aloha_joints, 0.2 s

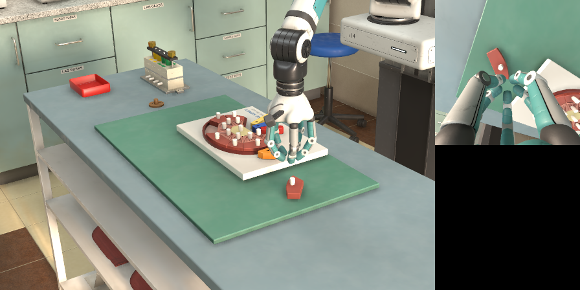R joints -25 46 85 0 49 141, 619 259 933, 0 0 -100, -45 -89 0, 22, tips 0 -19 147, 18 -6 146, 11 15 146, -11 15 147, -18 -5 146. Torso joints 741. Base. Camera 1436 1347 1586, -45 -79 -42, -86 52 -4
[-0.432, 0.811, 1.478, -0.001, 0.849, 2.469, 0.14, 0.000, -0.019, 0.147, 0.018, -0.006, 0.146, 0.011, 0.015, 0.146, -0.011, 0.015, 0.147, -0.018, -0.005, 0.146, 0.741, 0.000, 0.000, 0.000]

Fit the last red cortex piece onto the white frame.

[-0.452, 0.877, 1.402, 0.008, 0.860, 2.408, 0.14, 0.000, -0.019, 0.147, 0.018, -0.006, 0.146, 0.011, 0.016, 0.147, -0.011, 0.015, 0.146, -0.018, -0.005, 0.146, 0.741, 0.000, 0.000, 0.000]
